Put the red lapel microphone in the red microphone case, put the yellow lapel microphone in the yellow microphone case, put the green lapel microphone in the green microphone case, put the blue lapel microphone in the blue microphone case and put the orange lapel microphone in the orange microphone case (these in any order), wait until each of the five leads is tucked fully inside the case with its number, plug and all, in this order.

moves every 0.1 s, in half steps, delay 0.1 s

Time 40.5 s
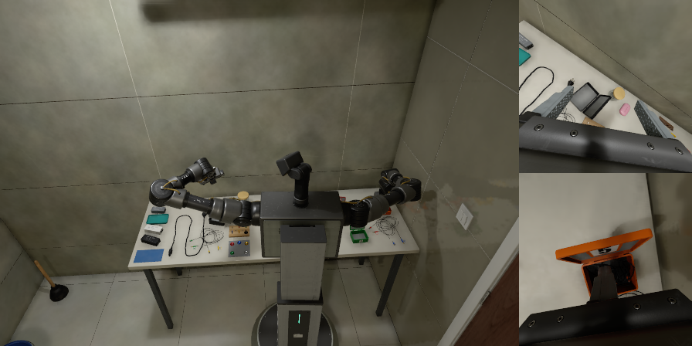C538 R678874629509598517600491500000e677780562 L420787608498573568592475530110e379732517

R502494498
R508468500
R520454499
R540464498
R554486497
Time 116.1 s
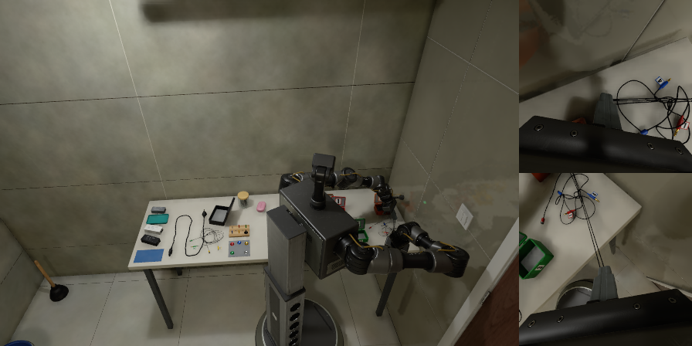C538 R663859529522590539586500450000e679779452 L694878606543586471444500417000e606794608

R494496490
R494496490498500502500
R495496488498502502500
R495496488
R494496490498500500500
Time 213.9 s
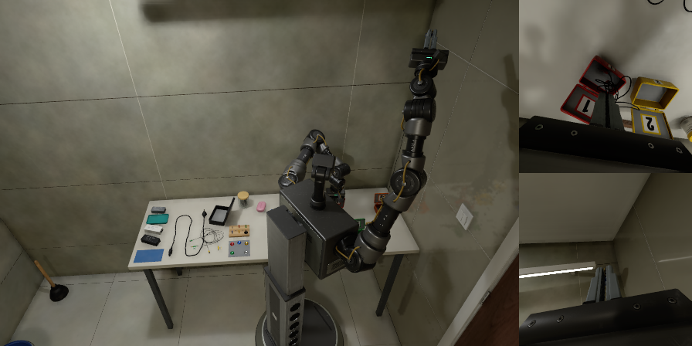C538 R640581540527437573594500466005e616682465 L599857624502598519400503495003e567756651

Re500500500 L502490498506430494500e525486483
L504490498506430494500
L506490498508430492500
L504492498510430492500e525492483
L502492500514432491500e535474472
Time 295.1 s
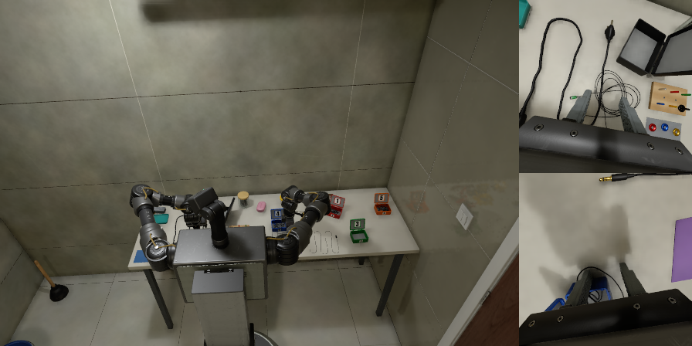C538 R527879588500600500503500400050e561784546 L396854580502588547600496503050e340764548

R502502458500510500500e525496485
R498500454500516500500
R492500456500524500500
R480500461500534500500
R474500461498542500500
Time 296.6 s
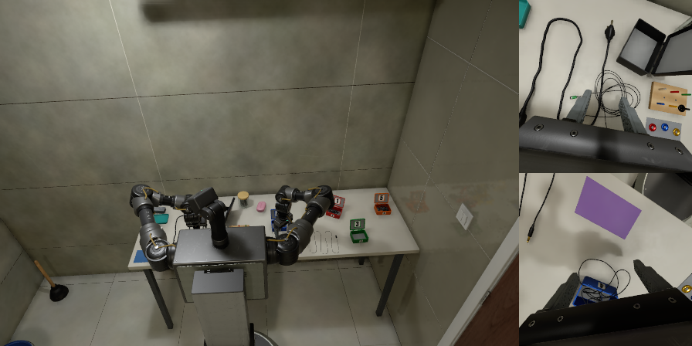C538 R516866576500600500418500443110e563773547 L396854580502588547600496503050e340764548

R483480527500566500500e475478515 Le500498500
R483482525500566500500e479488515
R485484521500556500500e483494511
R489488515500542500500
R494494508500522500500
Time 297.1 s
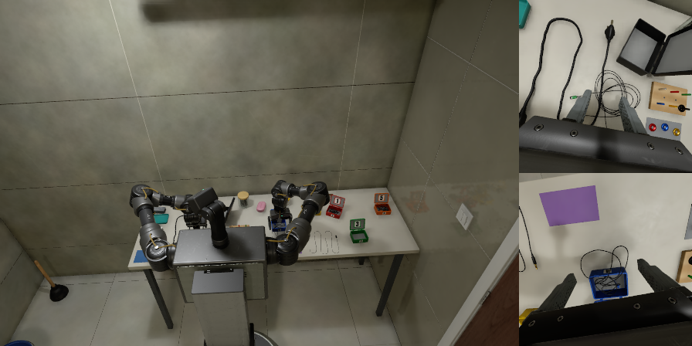C538 R512862582500600500400500492110e557770550 L396854580502588547600496503050e340763548

hold
hold
R500520496
R498540492
R498550492500498502500
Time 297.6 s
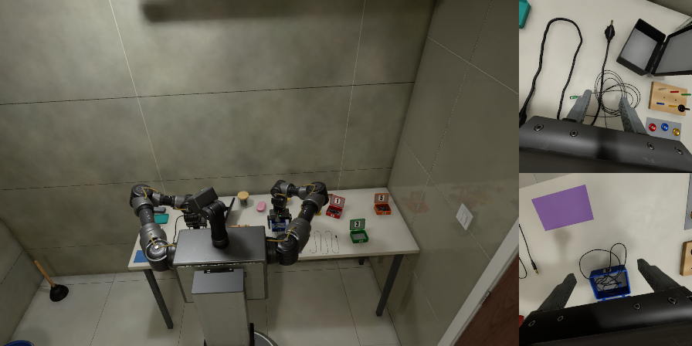C538 R512866582500600500400500495110e557773550 L396854580502588547600496503050e340764548

R500548496
R504544498
R506536500
R516522499
R526510501
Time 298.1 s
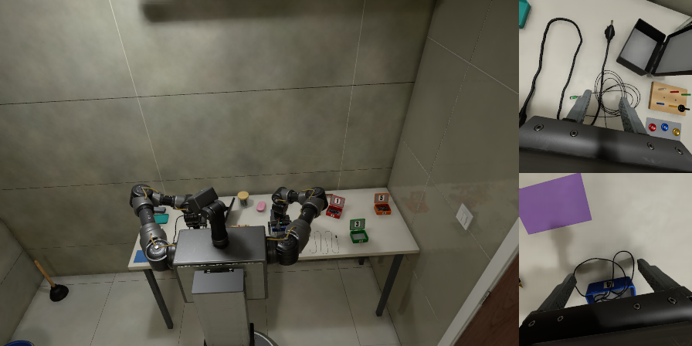C538 R513876581500600500400500494110e557780549 L396854580502588547600496503050e340764548

R524512501
R512518501
R504514500
hold
hold
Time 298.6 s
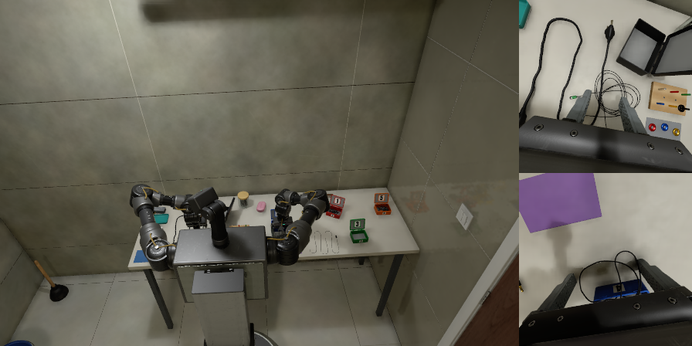C538 R517879581500600500400500494110e559781548 L396854580502588547600496503050e340764548

hold
hold
hold
R500504500
R500508500
R500510500
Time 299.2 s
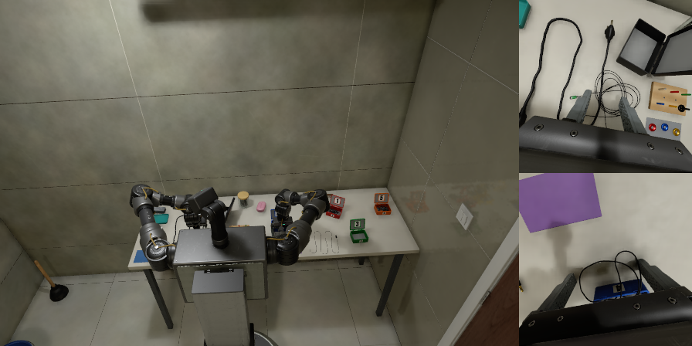C538 R517879581500600500400500494110e559782548 L396854580502588547600496503050e340764548

R500500500
hold
hold
hold
hold
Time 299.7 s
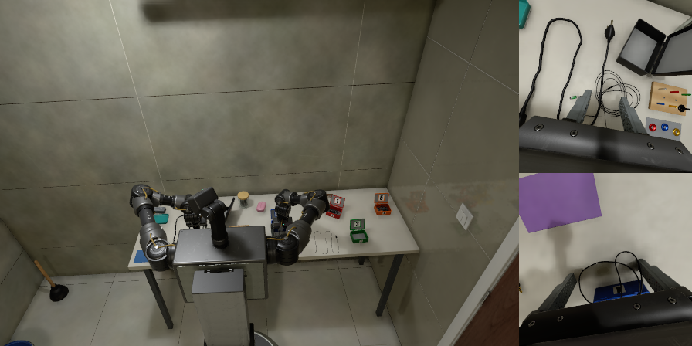C538 R517880581500600500400500494110e558782548 L396854580502588547600496503050e340764548

hold
R500500500500500500460
R500500500500500500460
R500500500500500500460
R500500500500500500490
R500500500500500500490
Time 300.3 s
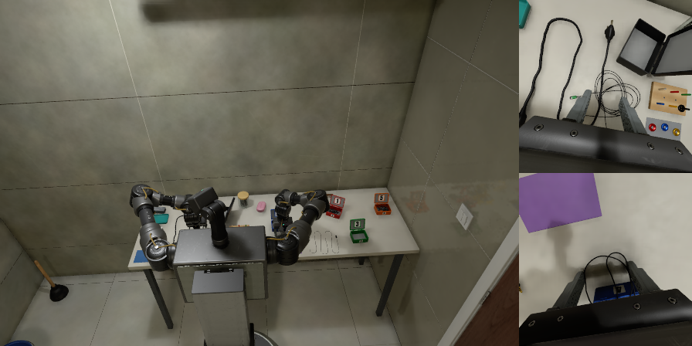C538 R517880581500600500400500494069e558782548 L396854580502588547600496503050e340764548

R500500500500500500490
R500500500500500500460
R500500500500500500460
R498500500500500500490
R498500500500500500490
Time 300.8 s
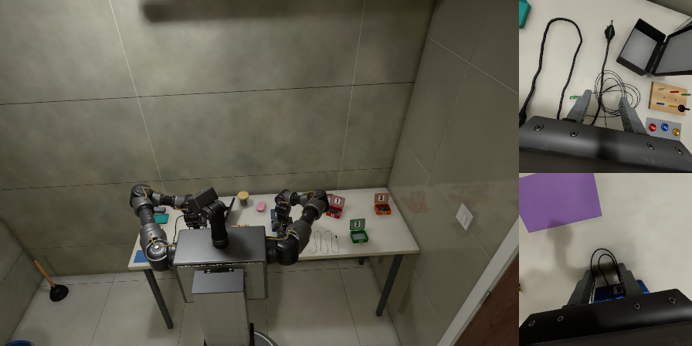C538 R517880582500600500400500494034e558782548 L396854580502588547600496503050e340764548

R500500500500500500490
R500500500500500500490
R500500500500500500490
hold
R500500498500500500490
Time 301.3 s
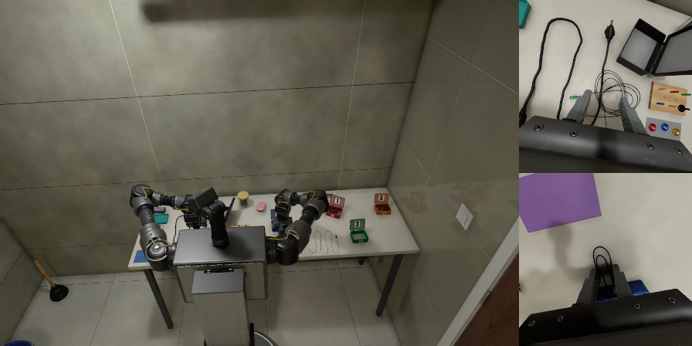C538 R517880582500600500400500494024e558782548 L396854580502588547600496503050e340764548

R500500498500500500490
R500500500500500500492
hold
R500498500500500500497
hold
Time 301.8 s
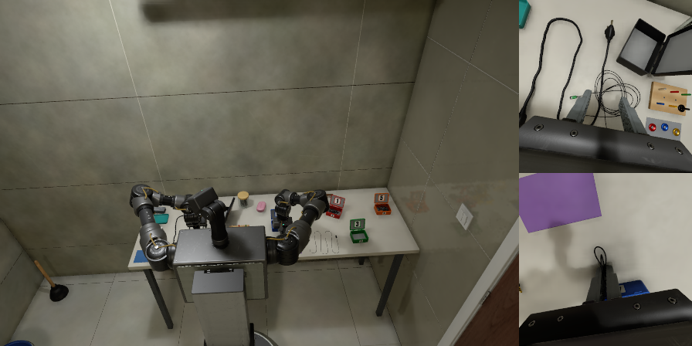C538 R517880581500600500400500494002e558782548 L396854580502588547600496503050e340764548

R500500500500500500505
hold
hold
hold
R500500500500500500497
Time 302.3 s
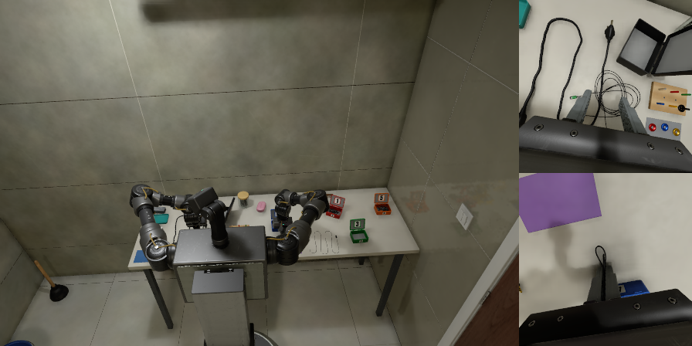C538 R517880582500600500400500494004e558782548 L396854580502588547600496503050e340764548

hold
hold
R500498500500500500505
hold
hold
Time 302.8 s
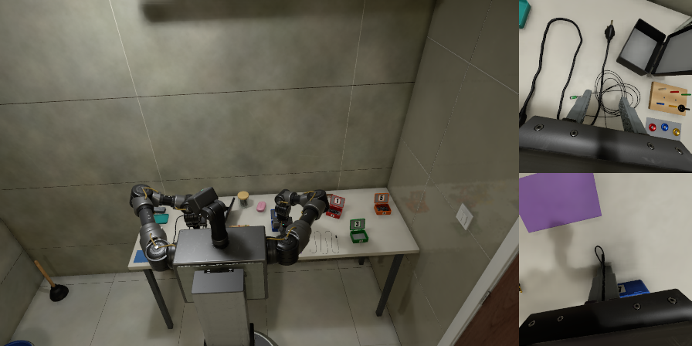C538 R517880582500600500400500494003e558782548 L396854580502588547600496503050e340764548

hold
R500500500500500500497
hold
hold
hold
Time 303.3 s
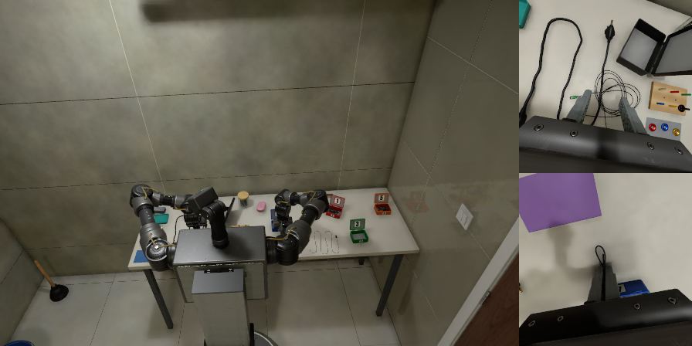C538 R517880582500600500400500494002e558782548 L396854580502588547600496503050e340764548

R500500498500500500505
hold
hold
R500500500500500500497
hold
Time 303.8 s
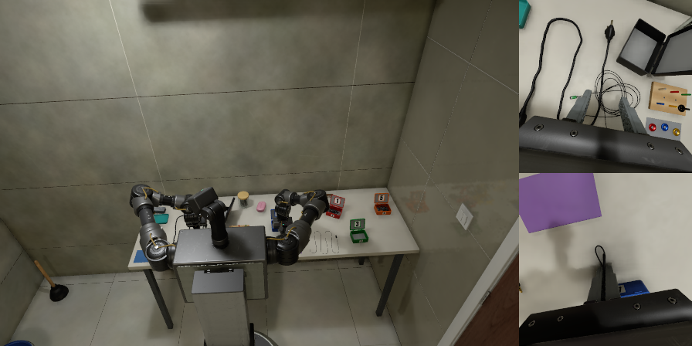C538 R517880581500600500400500494003e558782548 L396854580502588547600496503050e340764548

hold
R500486500502498500514
R498468502506494500505
R498456504506492502500
R498452502506490502500
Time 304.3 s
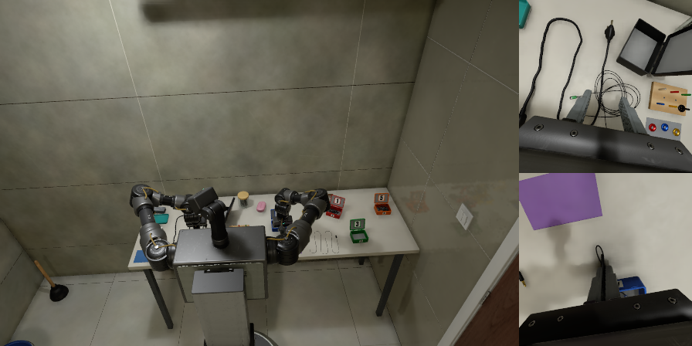C538 R516874582500600503400500491013e560779548 L396854580502588547600496503050e340764548

R496456508506480500500
R491460516508466498497
R487468525510450496500
R484474531512436495505e488472509
R484480535512430493500e485472511
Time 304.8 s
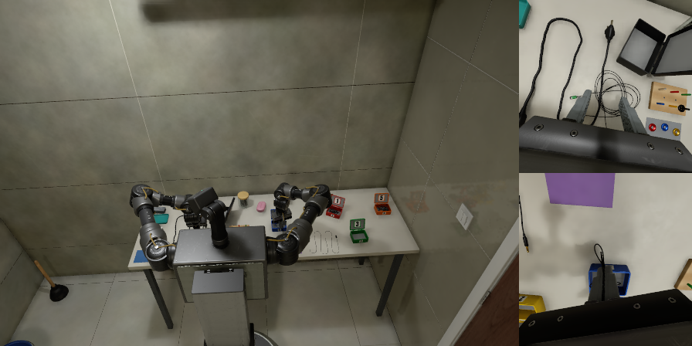C538 R514865587499599510410504457001e560772548 L396854580502588547600496503050e340764548

R484486533510430492500
R485494529507430490500
R487500525505430490500
R489502525505430490500
R491504522505430490500e480486509
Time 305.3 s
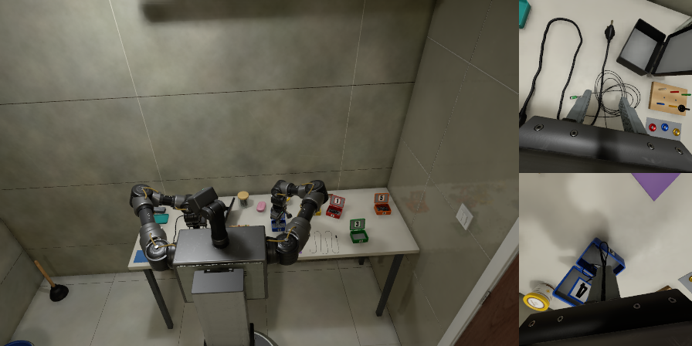C538 R510863594499599516454514412003e555768551 L396854580502588547600496503050e340763548

R491510518503428488500
R495516510503428488500
R496522506503430488500
R500528502501430488500
R502526502501430488500
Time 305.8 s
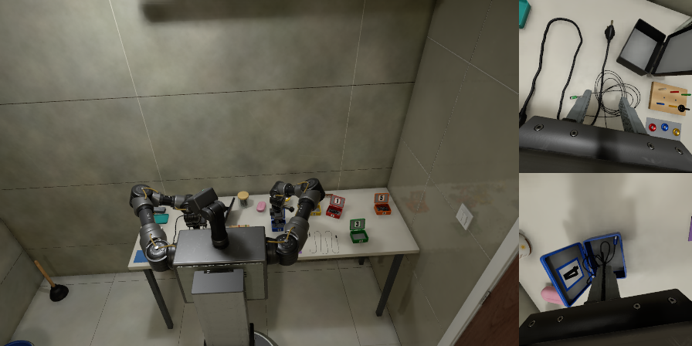C538 R509868597499598517518517403003e551768553 L396854580502588547600496503050e340764548

R502520502501430488500
R502516500501430488500e496506502
R504514500501430488500e498506500 Le500498500
R506514500501428488500e504512500
R506514500501430488500e504512500
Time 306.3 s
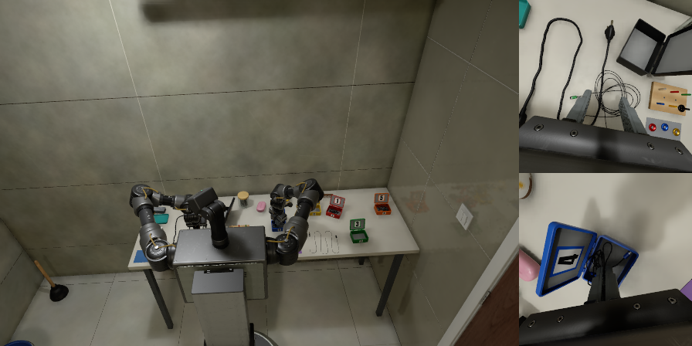C538 R510872597498599517574513434003e550769553 L396854580502588547600496503050e340763548

R506512502503430488500e504508500
R504510500503428486500e502512500
R502506500501430486500
R504506500501430488500e502508500
R504504502501430488500
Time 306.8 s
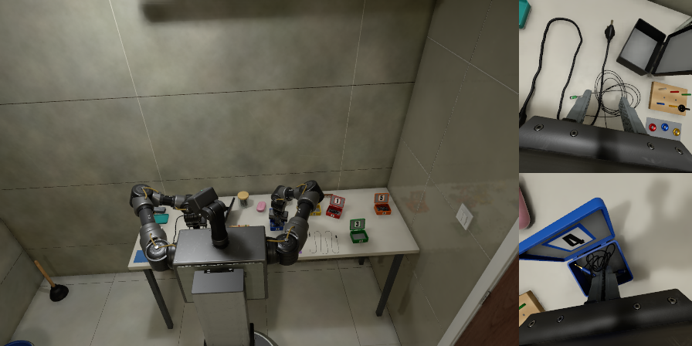C538 R511875598499598518600503492003e550771553 L396854580502588547600496503050e340763548

R504506500501432488500
R502504500502440490500e500502500
R502502498502452492500e508512498
R502502500500472494500
R500502500500488498500
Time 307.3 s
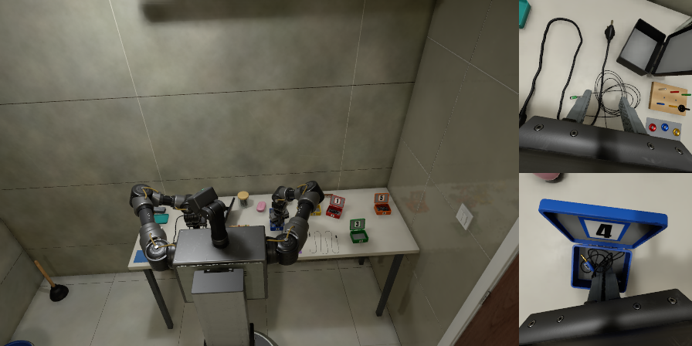C538 R512876598499598518592494538003e551772553 L396854580502588547600496503050e340763548

R500498500
hold
hold
hold
hold
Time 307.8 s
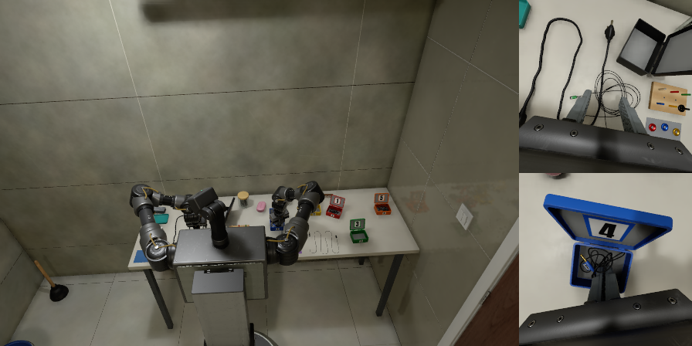C538 R512876598498598518592494539003e551772553 L396854580502588547600496503050e340763548

hold
hold
hold
hold
hold
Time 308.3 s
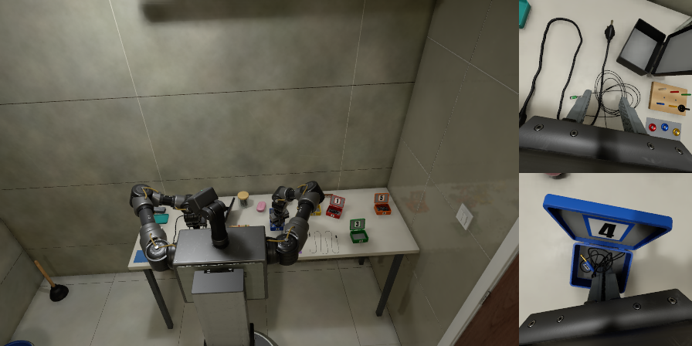C538 R512876598499598518592494539003e551772553 L396854580502588547600496503050e340763548

hold
hold
R500500500500498498513
R500498500500496496500
R500484500
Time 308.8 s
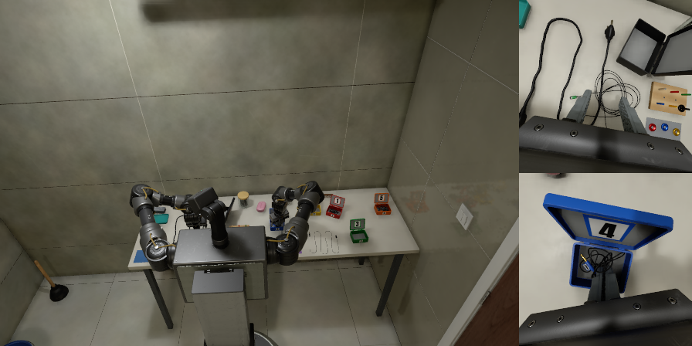C538 R512876598500598518591493541015e550772553 L396854580502588547600496503050e340763548

R498470500
R498462498500506502500
R498460496500514502500
R496462490498532504500
R491462486498548508500
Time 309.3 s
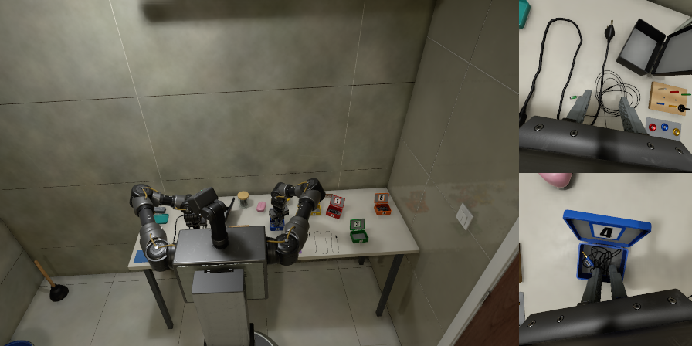C538 R511867597500598518595494530016e552766552 L396854580502588547600496503050e340763548

R489468487498550510500
R491476488500540508500
R496486492500524504500
hold
R500500500
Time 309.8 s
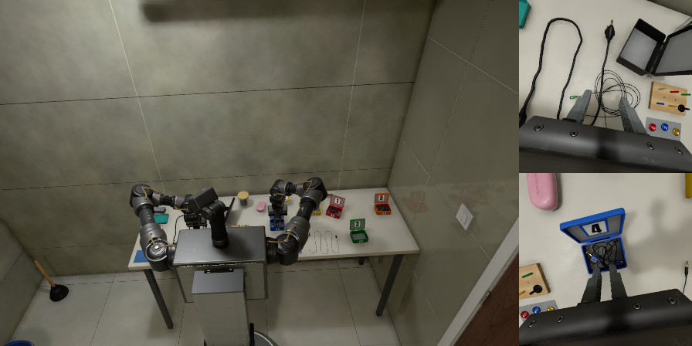C538 R510862594500598518600500501016e554765551 L396854580502588547600496503050e340763548

hold
hold
hold
R501508520496500500503
R500516538494500500500
R500528538494500500500
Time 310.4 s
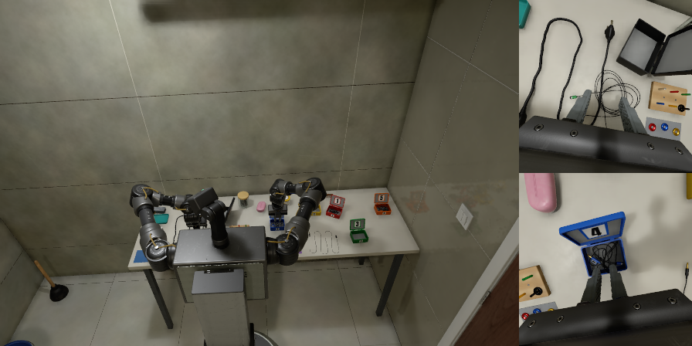C538 R510863598500599515600500501019e551766553 L396853580502588547600496503050e340763548

R501534524
R503536512
R502534502
R500532500
R498530498
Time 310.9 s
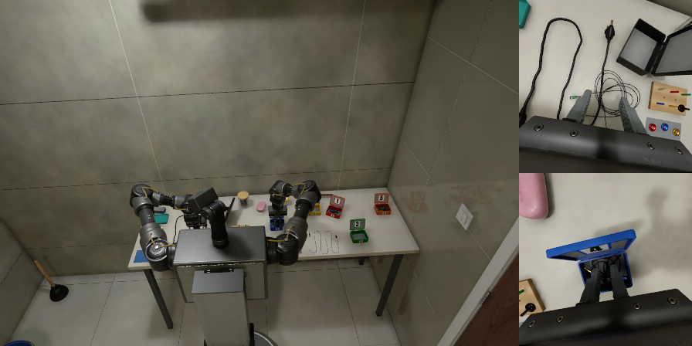C538 R510872601500599514600500501019e547773554 L396853580502588547600496503050e340763548

R498520500500500500500
R500508498498500500500
R502482494496500500497
R502460490494500500490
R499460482488500499500
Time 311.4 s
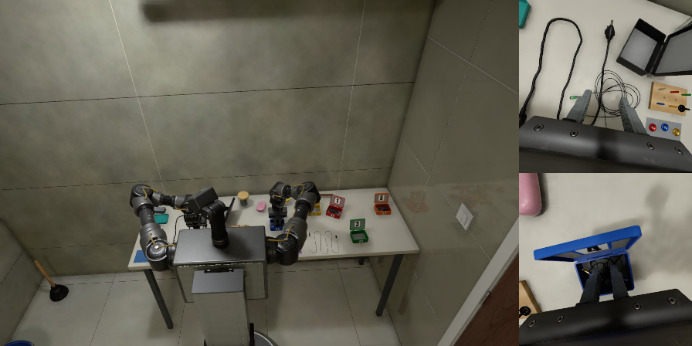C538 R510871600499599511600500501018e547772554 L396854580502588547600496503050e340763548

R499474474484500499500
R499492472484500499493
R499506474484500501500
R499518482486500501500
R502526492
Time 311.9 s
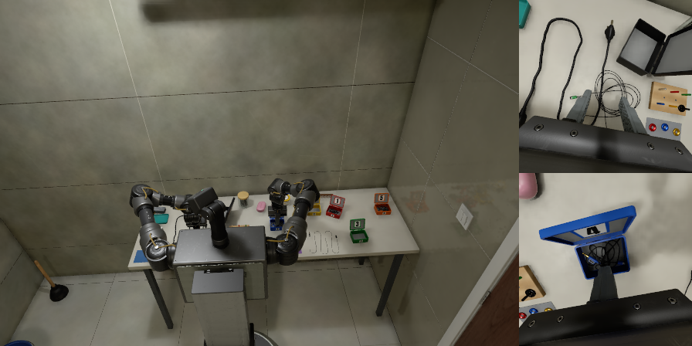C538 R510870594500600498600500501000e545771555 L396854580502588547600496503050e340763548

R502530498496500498500
R500526500
R498514500502500500500
R500496502508500502522
R500468504514500501500e526468493
